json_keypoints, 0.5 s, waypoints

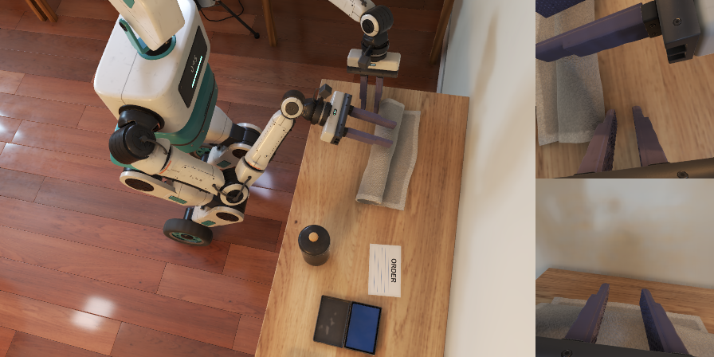R 663 -68 84, 96 -7 -26, -7 -100 0, 45. L 605 46 23, 3 -35 -94, -100 7 -5, 24. Base. Camera 628 -718 1207, -20 39 -90, 97 20 -13
{"right": {"points": [547.6, -59.9, 115.4, 665.6, -36.1, 84.3, 660.8, -100.8, 84.5]}, "left": {"points": [601.6, 87.7, 135.7, 582.9, 47.7, 22.0, 626.6, 44.8, 24.3]}, "base": [0.0, 0.0, 0.000]}

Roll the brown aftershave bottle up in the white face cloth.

{"right": {"points": [545.0, -59.2, 93.0, 663.1, -35.4, 62.1, 658.3, -100.1, 62.3]}, "left": {"points": [601.7, 87.2, 135.9, 583.0, 47.7, 22.0, 626.7, 44.8, 24.2]}}
